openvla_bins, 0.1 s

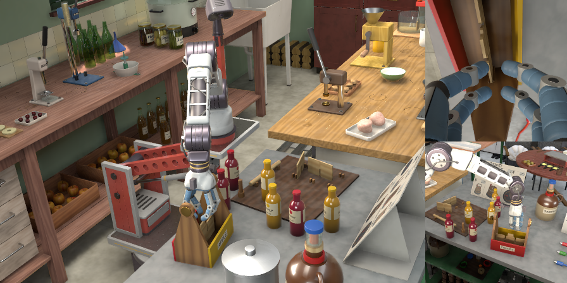R -33 225 1723, 4 94 33, 88 12 -46, 14, tips 18 -15 146, 18 15 146, -18 14 146, -18 -14 146. Base. Camera 1110, -8 -89 -44

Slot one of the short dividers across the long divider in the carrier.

139 117 126 131 141 133 34 128 128 128 128 128 128 128 128 128 128 128 128 128 128 128
